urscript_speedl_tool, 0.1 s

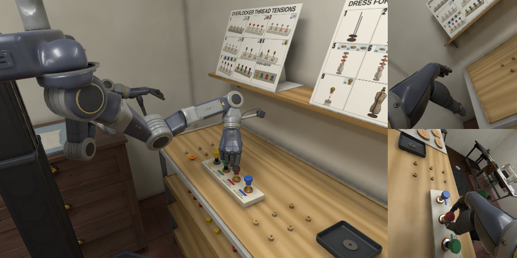R 108 503 763, 0 100 0, -17 0 -99, 13, tips 15 27 124, 15 65 125, 7 45 63, -10 43 56, -22 41 51. L -231 388 1188, 45 87 21, -78 50 -37, 96, tips 15 12 123, 21 -106 124, 4 -106 125, -13 -107 122, -28 -104 102. Base. Camera 589, -3 41 91, 100 8 0

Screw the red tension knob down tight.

speedl(in_tool([0.002, -0.003, 0.010, -0.01, -0.05, -0.37]), a=5) # right
rq_move(213) # right
set_thumb([0.001, -0.021, 0.000]) # right
set_index([0.001, 0.017, 0.000]) # right
set_middle([0.000, 0.000, 0.000]) # right
set_ring([0.000, 0.000, 0.000]) # right
set_little([0.000, 0.000, 0.000]) # right
speedl(in_tool([0.000, 0.000, 0.000, 0.00, 0.00, 0.00]), a=5) # left
rq_move(0) # left
set_thumb([0.000, 0.000, 0.000]) # left
set_index([0.000, 0.000, 0.000]) # left
set_middle([0.000, 0.000, 0.000]) # left
set_ring([0.000, 0.000, 0.000]) # left
set_little([0.000, 0.000, 0.000]) # left
set_base([0.000, 0.000, 0.00])
